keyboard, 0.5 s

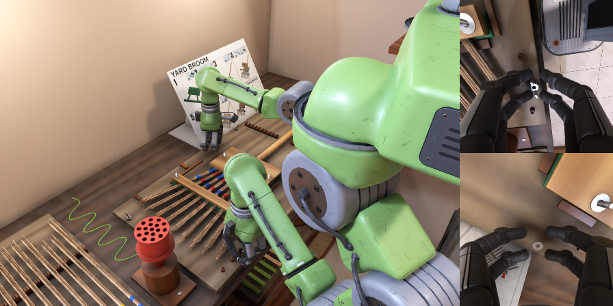R -73 716 992, 0 100 0, -17 0 -99, 22, tips 18 -19 130, 18 19 131, -18 19 131, -18 -19 131. L 21 708 537, 0 100 0, 65 0 -76, 9, tips 18 12 147, 18 -13 147, -18 -12 146, -18 13 147. Base. Camera 748, -1 60 80, 100 2 0

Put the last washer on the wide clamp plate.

R> a1 f6 s1 L> x1
